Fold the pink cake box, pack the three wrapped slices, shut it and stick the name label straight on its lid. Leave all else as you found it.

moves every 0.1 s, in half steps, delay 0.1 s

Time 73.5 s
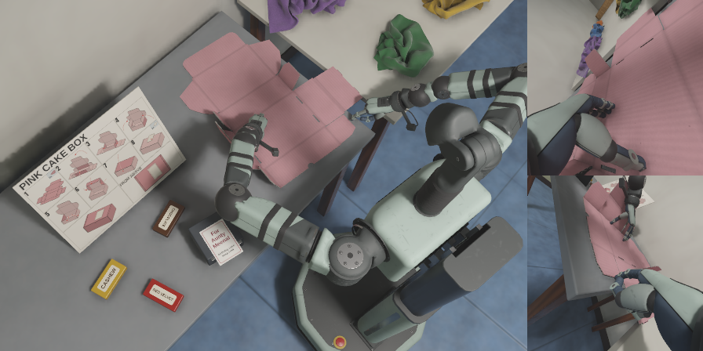C567 R596895465483598502402482513000t528566579i524593601m504534554r492532549e685813450 L508892448500600504474504403080t513509603i517411604m504410605r490410602e491811363

Lt506496500m498496500
Lt505496500
Lt505497500
Lt504497500
Lt503497500
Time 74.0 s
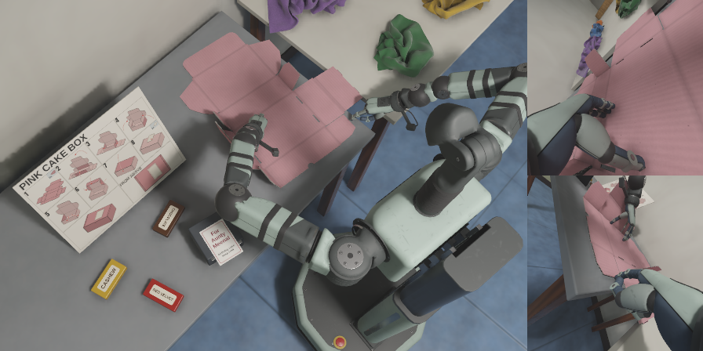C567 R596895465483598502402482513000t528566579i524593601m504534554r492532549e685813450 L508892448500600504475504403080t512509603i517411604m503410605r490410602e491811363

Lt505497501
Lm498497501
hold
hold
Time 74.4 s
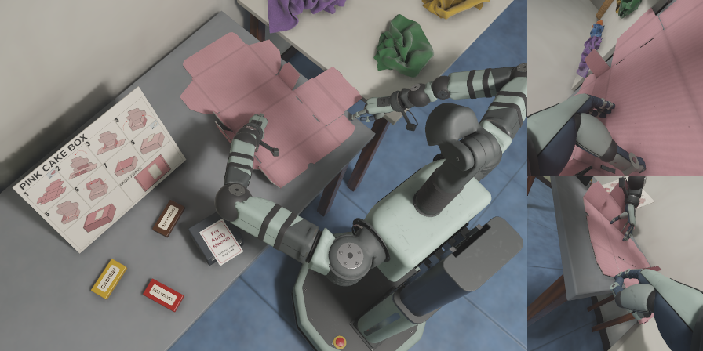C567 R596895465483598502402482513000t528566579i524593601m504534554r492532549e685813450 L508892448500600505475505403080t512510602i517411604m503411606r490410602e491811363

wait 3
Lm498495500
hold
hold
Lm499495500
R496504500
R496508500
R498510500
R498512502
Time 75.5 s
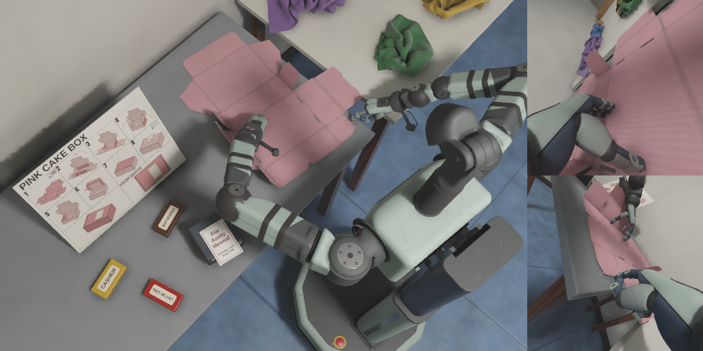C567 R596896465483598502402483513000t528566579i524593601m504534554r492532549e685813450 L508892448500600504475504403080t512510603i517411604m503411605r490410602e491811363

R496512502 Lm498494499
R498500500i500499501
R498498500
Ri500498501 Lm499497500
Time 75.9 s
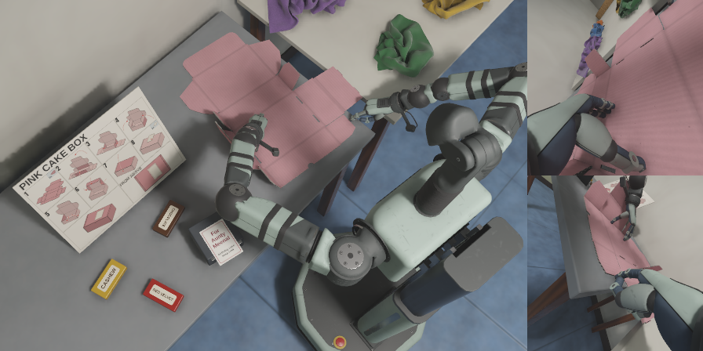C567 R597896465482598502403482513000t528566579i524593601m504534554r492532549e685813450 L508892448500600503475503403080t512510603i517411604m503408604r490410602e491811363

L498542486498500498500
Lm500499501
hold
Lm500500501
R494500499i500499500
R492500497 Lm499501501
